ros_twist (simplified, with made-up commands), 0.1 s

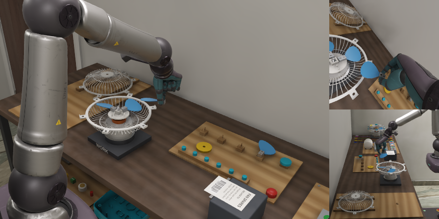R 561 83 192, -1 1 -100, 92 39 0, 2, tips 15 34 124, 16 58 125, 7 45 62, -10 43 56, -22 42 51. Base. Camera -205 -542 751, 67 53 -52, 64 -77 3

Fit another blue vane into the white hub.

twist: {linear: {x: -0.097, y: 0.147, z: 0.027}, angular: {x: 0.00, y: -0.03, z: 1.17}}
gripper: {position: 0.000}
thumb: {thumb_x: 0.000, thumb_y: 0.000, thumb_z: 0.000}
index: {index_x: 0.000, index_y: 0.000, index_z: 0.000}
middle: {middle_x: 0.000, middle_y: 0.000, middle_z: 0.000}
ring: {ring_x: 0.000, ring_y: 0.000, ring_z: 0.000}
little: {little_x: 0.000, little_y: 0.000, little_z: 0.000}
cmd_vel: {linear: {x: 0.000, y: 0.000}, angular: {z: 0.00}}
